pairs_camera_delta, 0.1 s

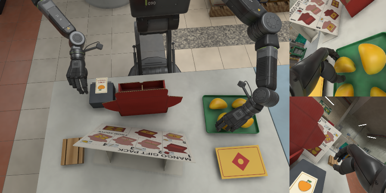R -274 -31 823, 7 85 52, 4 52 -85, 13, tips 15 33 124, 24 61 126, 6 61 125, -10 41 66, -21 39 60. L 390 133 864, 9 51 85, 91 -39 14, 67, tips 15 -5 125, 24 -88 126, 6 -87 125, -10 -40 66, -22 -39 59. Base. Camera 894, -3 -40 -92

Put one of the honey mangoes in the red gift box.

R: position x=+0 y=+0 z=+0 grip=+1 thumb thumb_x=+0 thumb_y=+0 thumb_z=+0 index index_x=+0 index_y=+0 index_z=+0 middle middle_x=+0 middle_y=+0 middle_z=+0 ring ring_x=+0 ring_y=+0 ring_z=+0 little little_x=+0 little_y=+0 little_z=+0 | L: position x=+0 y=+0 z=+0 grip=-4 thumb thumb_x=+0 thumb_y=-3 thumb_z=+0 index index_x=+0 index_y=+3 index_z=+0 middle middle_x=+0 middle_y=+5 middle_z=+0 ring ring_x=+0 ring_y=+0 ring_z=+0 little little_x=+0 little_y=+0 little_z=+0 | base forward=+0 left=+0 turn_left=+0.0
